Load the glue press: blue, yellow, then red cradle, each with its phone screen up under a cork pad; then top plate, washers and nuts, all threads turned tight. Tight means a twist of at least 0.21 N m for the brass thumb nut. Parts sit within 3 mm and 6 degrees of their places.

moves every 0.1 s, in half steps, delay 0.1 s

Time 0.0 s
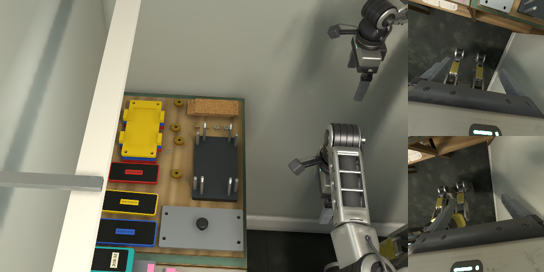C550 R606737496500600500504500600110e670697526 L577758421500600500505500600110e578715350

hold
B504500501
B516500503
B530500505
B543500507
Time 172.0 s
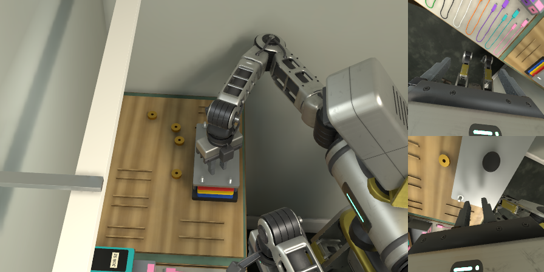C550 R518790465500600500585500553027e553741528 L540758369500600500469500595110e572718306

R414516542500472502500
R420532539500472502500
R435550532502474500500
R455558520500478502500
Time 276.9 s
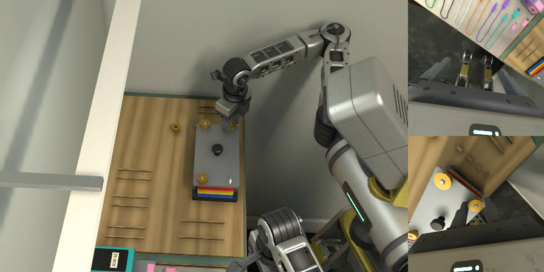C550 R531797509500600500555500584038e598736536 L540758369500600500469500595110e572717306

R500500500500396500500e500500500
R500500498500414500500
R500500500500442500462
R500500500500490498500
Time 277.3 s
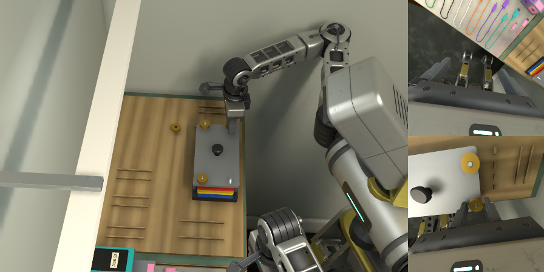C550 R531797509500600500488500599033e598736536 L540758369500600500469500595110e572718306

R500500500500538500500e500504500
R500500500500574500500
R500500500500598500500e498506500
R500500500500608500500
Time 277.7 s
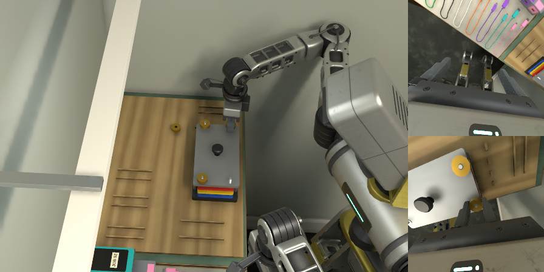C550 R531797509500600500523500597027e598736536 L540758369500600500469500595110e572718306

R500500500500608500500
R500500500500608500500e502498500
R500500500502608500500
R500500500502608500500e502504502
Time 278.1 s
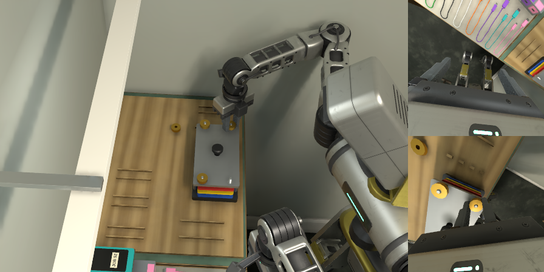C550 R531797509500600500587500549027e598736536 L540759369500600500469500595110e572718306

R500500500502608500500
R500500500502608500500
R500500500502608500500e502502502
R500500500502608500500
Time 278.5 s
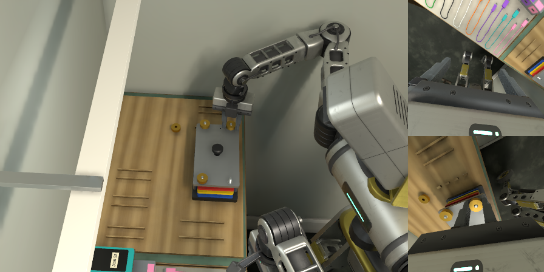C550 R531797509500600500595500469027e598736536 L540758369500600500469500595110e572718306

R500500500502608500500
R500500500502610500500e502502502
R500500500502610500500
R500500500502608500500
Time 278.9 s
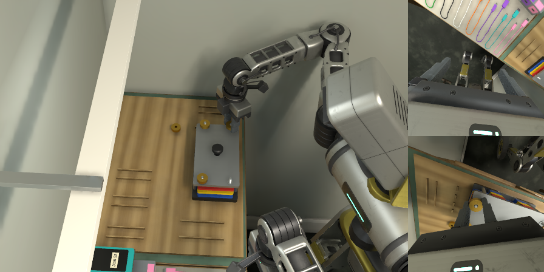C550 R531797509500600500541499409027e598736536 L540758369500600500469500595110e572718306

R500500500502608500500e502500502
R500500500502608500500
R500500500502608500500
R500500500502608500500e498502500
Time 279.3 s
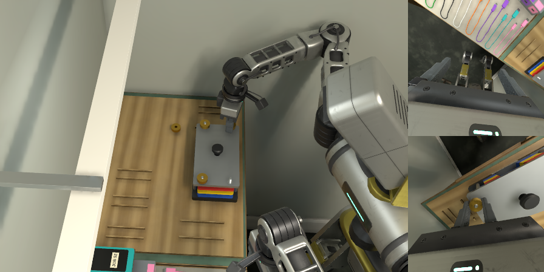C550 R531797509500600499461499408027e598736536 L540758369500600500469500595110e572718306

R500500500502608500500
R500500500502608500500
R500500500502610500500e498502500
R500500500502610500500
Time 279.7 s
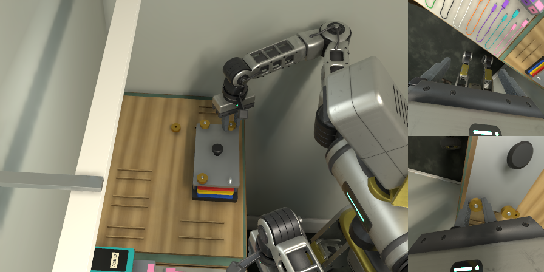C550 R531797509500600499406499466027e598736536 L540758369500600500469500595110e572717306

R500500500502608500500
R500500500502608500500e496504501
R500500500500604500500
R500500500500586500500
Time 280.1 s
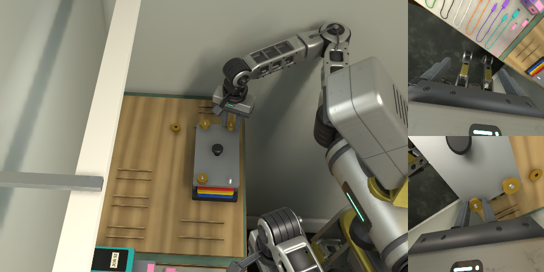C550 R531797509500600500411500546027e598736536 L540758369500600500469500595110e572717306

R500500500500562500511
R500500500500532500500
R500500500500510500500
hold
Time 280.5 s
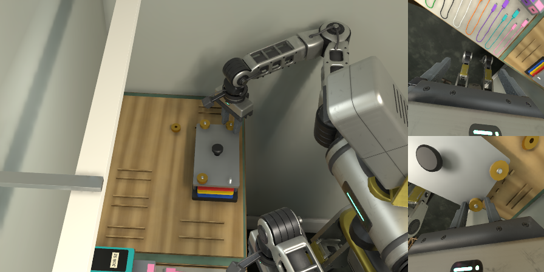C550 R531797509500600500435500576038e598736536 L540758369500600500469500595110e572717306

hold
hold
R500500500500478500500
R500500500500452500500e500504500
R500500500500426500500
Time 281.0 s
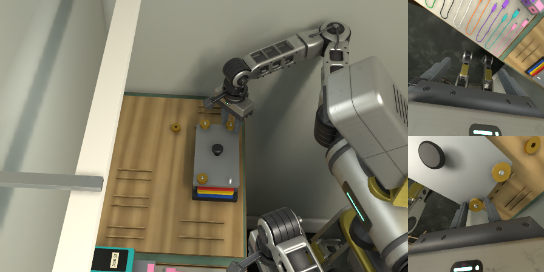C550 R531797509500600500427500568038e598735536 L540758369500600500469500595110e572717306

R500500500500406500500e500506500
R500500500500398498500
R500500500500396498500
R500500500500396500500e500498500
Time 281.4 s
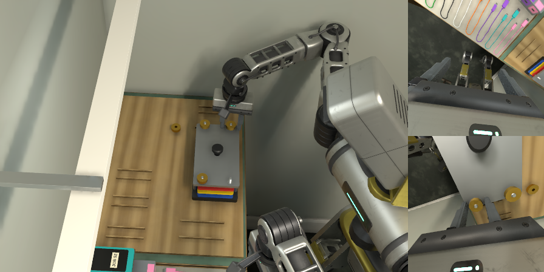C550 R531797509500600500400500504038e598736536 L540758369500600500469500595110e572717306

R500500500500396500500
R500500500500396500500e500504500
R500500500498396500500
R500500500498396500500
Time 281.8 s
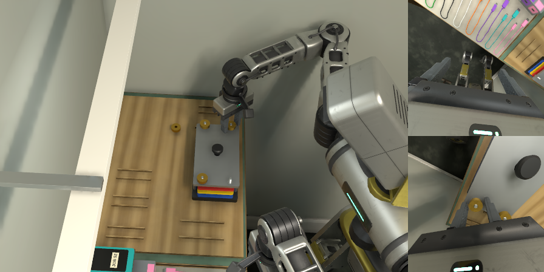C550 R531797509500600500427500431038e598736536 L540758369500600500469500595110e572718306

R500500502500396500500e500504500
R500500500500396500500
R500500500500396500500
R500500500500396500500e500498500
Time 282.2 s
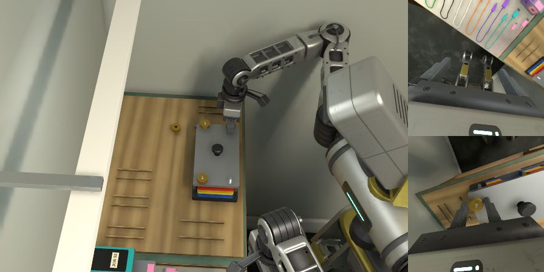C550 R531797509500600500498500400038e598736536 L540758369500600500469500595110e572717306

R500500500500396500500
R500500500500396500500e500506500
R500500500500396500500
R500500500500396500500
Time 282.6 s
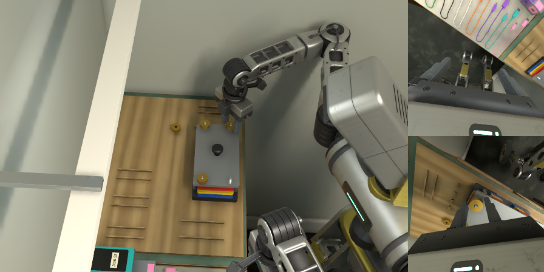C550 R531797509500600500570500429038e598736536 L540758369500600500469500595110e572717306

R500500500500396498500e498502500
R500500500500396498500
R500500500498396500500
R500500500498396500500e502500500
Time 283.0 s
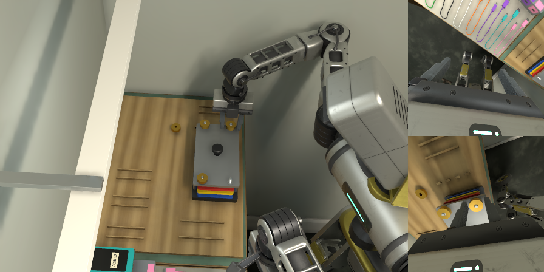C550 R531797509500600500600500500038e598736536 L540758369500600500469500595110e572718306

R500500500500396500500
R500500500500396500500e500504500
R500500500500396500500
R500500500500396500500
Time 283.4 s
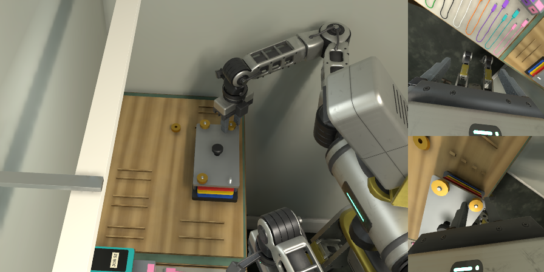C550 R531797509500600500570500572038e598736536 L540758369500600500469500595110e572718306

R500500500500400500500e500500500
R500500500500418500500
R500500500500442500500
R500500500502468500500
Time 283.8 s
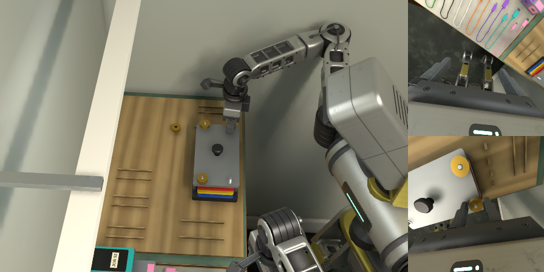C550 R531797509500600500509500600038e599736536 L540758369500600500469500595110e572718306

hold
hold
R500500500500500498462
hold
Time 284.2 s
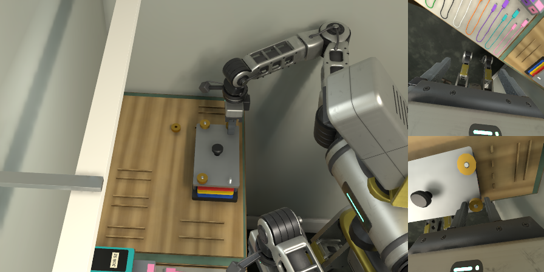C550 R531797509500600500500500600038e598736536 L540758369500600500469500595110e572718306

hold
hold
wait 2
R500500500500524502500
R500500500500550502500e502508500
